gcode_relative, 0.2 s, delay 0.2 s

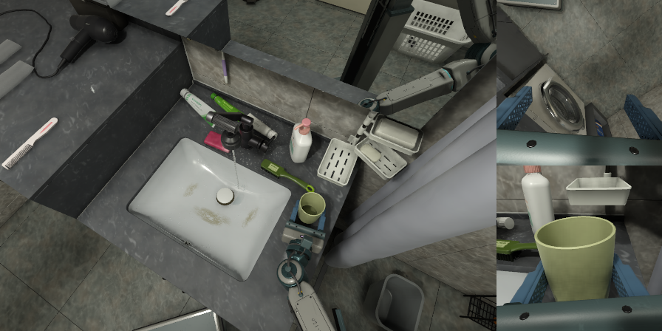R 434 -639 52, 79 -58 -18, -58 -81 6, 68. L 450 378 385, 0 0 -100, 0 100 0, 110. Camera 256 -412 824, 43 -10 -90, -26 -96 -2

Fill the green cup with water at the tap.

T1 G91 G1 X28.3 Y29.1 Z-5.2 A-0.7 B3.8 C6.1 S57.7
T2 G91 G1 X0.4 Y-0.1 Z-0.1
